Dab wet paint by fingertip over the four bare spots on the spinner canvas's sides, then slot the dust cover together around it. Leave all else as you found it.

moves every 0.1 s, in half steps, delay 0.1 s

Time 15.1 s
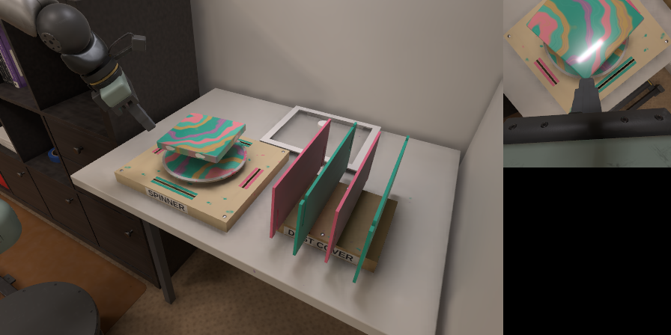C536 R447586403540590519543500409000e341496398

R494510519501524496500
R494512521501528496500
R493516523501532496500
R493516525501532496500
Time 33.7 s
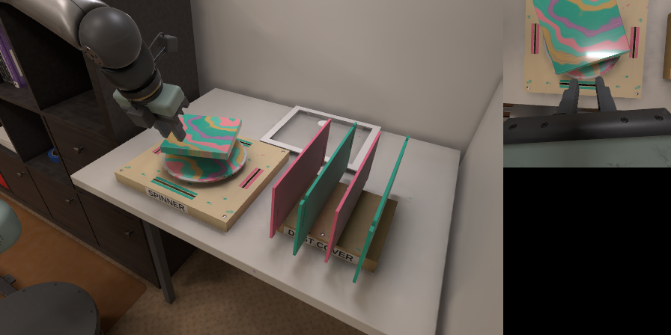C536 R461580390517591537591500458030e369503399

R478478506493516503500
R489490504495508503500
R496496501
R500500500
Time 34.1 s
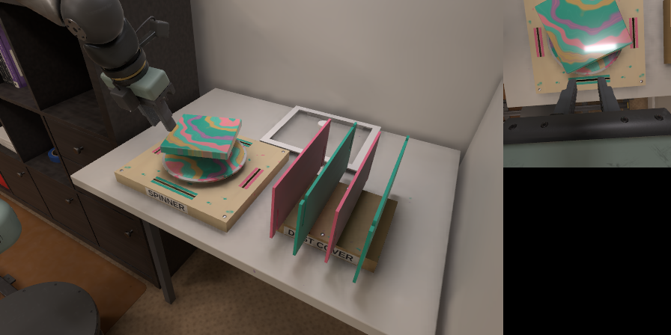C536 R458577391518593533587500451030e364501399

hold
hold
B500494500
B500484500
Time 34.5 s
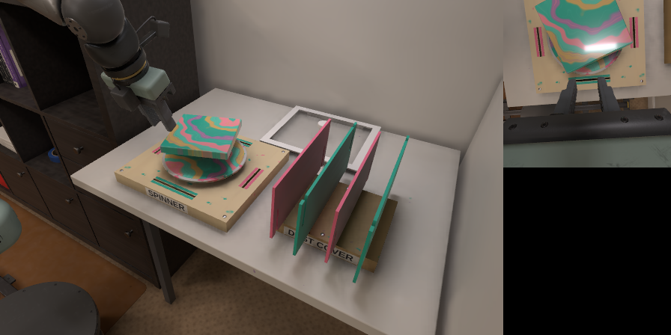C536 R458577390518593533587500451030e365501399

B500473500
B500463500
B500454500
B501447501
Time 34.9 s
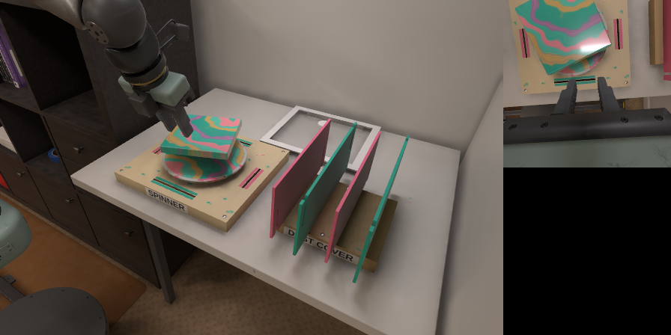C536 R472577383518593533587500451030e378501391

B501441501
B500437500
B500434500
B500435500
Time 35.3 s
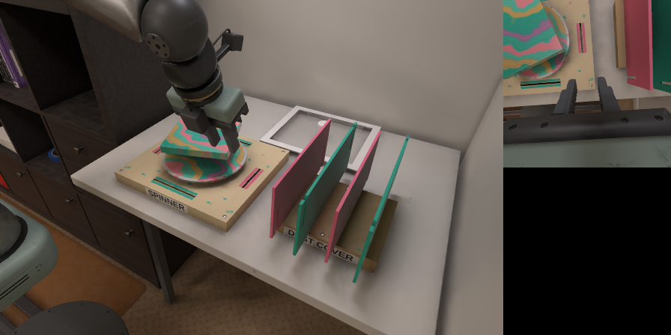C536 R496577369518593533587500451030e402501378

B500436501
B500440501
B500446500
B500453500
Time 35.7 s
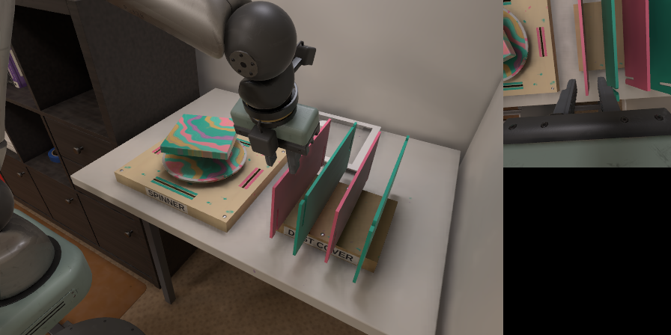C536 R519577356518593533587500451030e425501365

B500461500
B500471500
B500482500
B500492500
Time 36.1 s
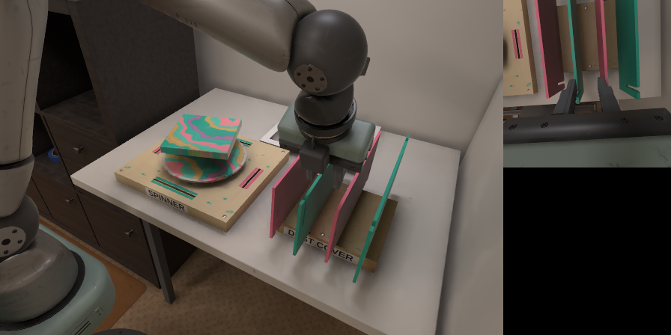C536 R531577350518593533587500451030e437501358

hold
hold
hold
hold
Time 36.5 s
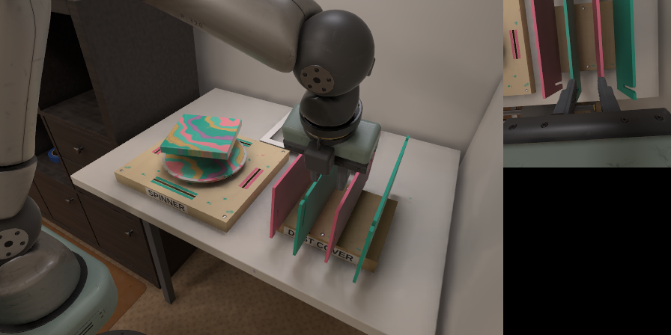C536 R531577350518593533587500451030e437501358

R507500524
R515500548
R523502570498500502500
R527500581496502501500
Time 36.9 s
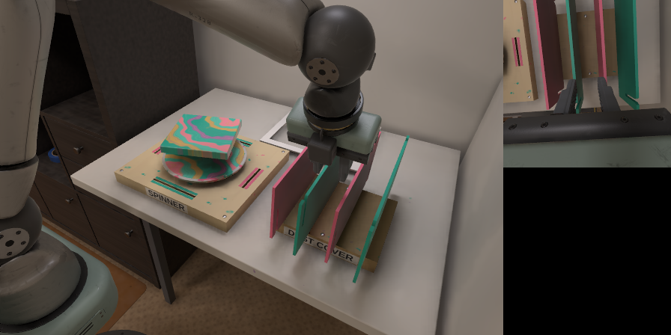C536 R534577359518593532587500451030e438502362

R527502587e513522546
R525502580498500502500
R522502566
R515500546
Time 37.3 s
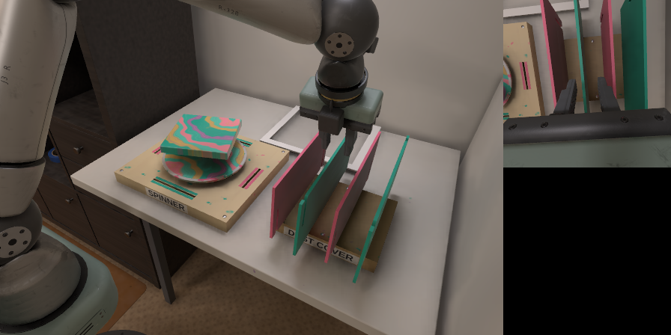C536 R540577376517594530587500450030e441507370

R507500524500502500500
hold
hold
hold
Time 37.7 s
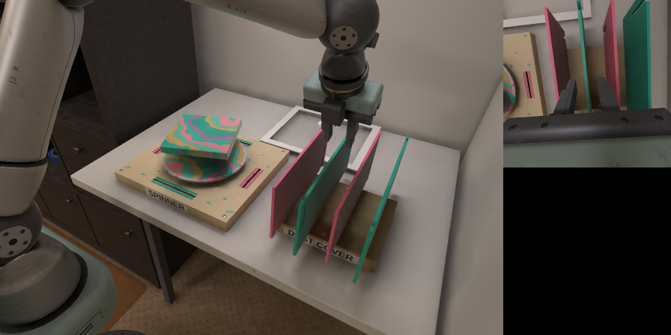C536 R540577379517594529586500450030e442508372

R498522500500498500500
R496548499
R498562500500498500500
R498564500e513512515
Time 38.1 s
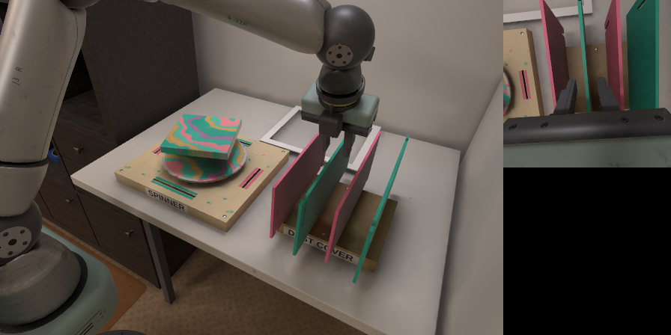C536 R540586379517594530587500451030e443509372

R500556500e513512517
R500544500e510510510
R500530498e507508505
R500520500
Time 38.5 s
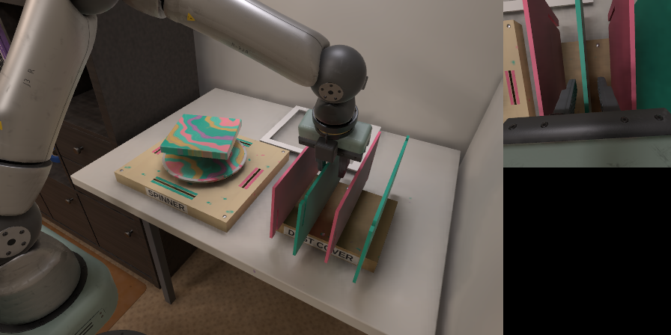C536 R540596379517594530587500451030e446511375

hold
R500502500
R500500500500500500470
R500500500
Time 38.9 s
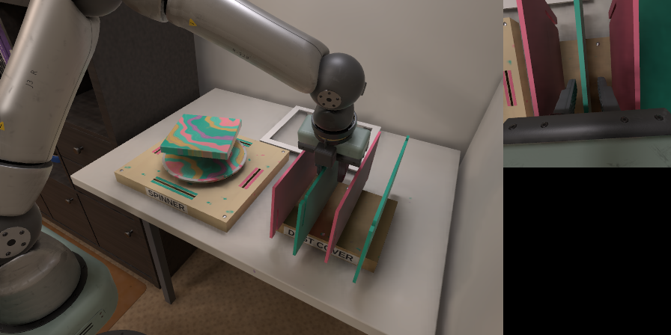C536 R540597379517594530587500451018e446512375

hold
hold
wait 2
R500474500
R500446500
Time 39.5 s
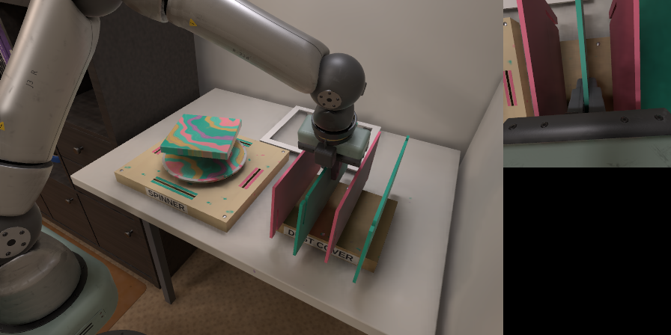C536 R540595379516594530587501451004e446511375

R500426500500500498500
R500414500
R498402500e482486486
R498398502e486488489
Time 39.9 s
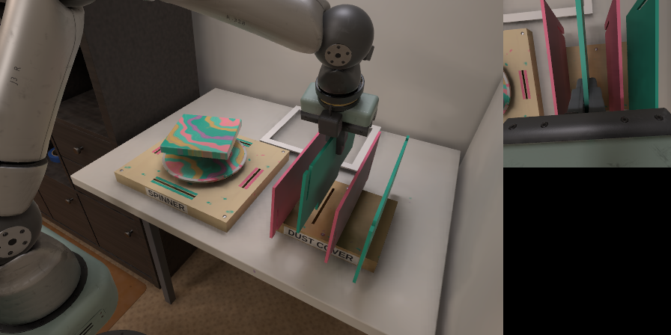C536 R540576379517594530587500451004e441507371

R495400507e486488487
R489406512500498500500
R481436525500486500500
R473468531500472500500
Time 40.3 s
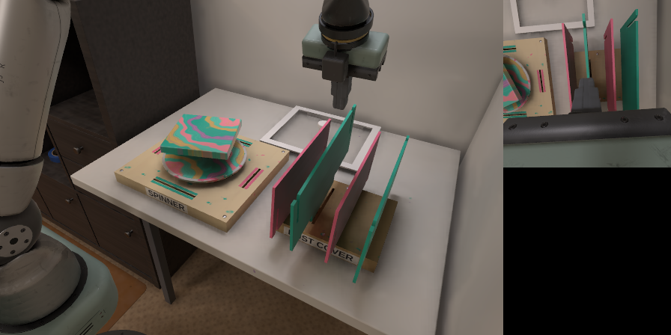C536 R537557382516594531589500455000e438505368

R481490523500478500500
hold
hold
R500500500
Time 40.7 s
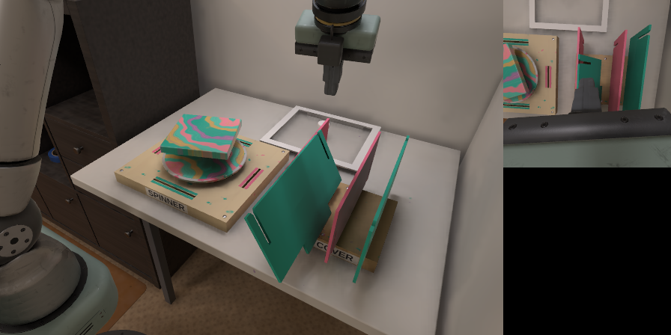C536 R535556385513594532593500464000e437504367

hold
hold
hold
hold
